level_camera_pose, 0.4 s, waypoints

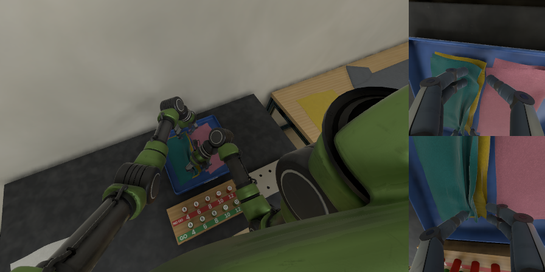R -32 825 307, -14 99 -6, 90 16 41, 32, tips 0 -25 146, 12 24 147, -12 24 147. L -95 825 492, -14 99 -7, 90 16 41, 32, tips 0 26 145, 12 -24 146, -12 -24 146. Base. Camera 861, 0 86 50, 100 0 0
R492706327486599494590516541032t500500500i500500500m500500500 L476706373486599493590516541032t500500500i500500500m500500500 B500500500

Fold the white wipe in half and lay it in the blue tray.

R496704328491600496591510541034t500499500i500502500m500502500 L480704375491599496590510542034t500502500i500497500m500497500
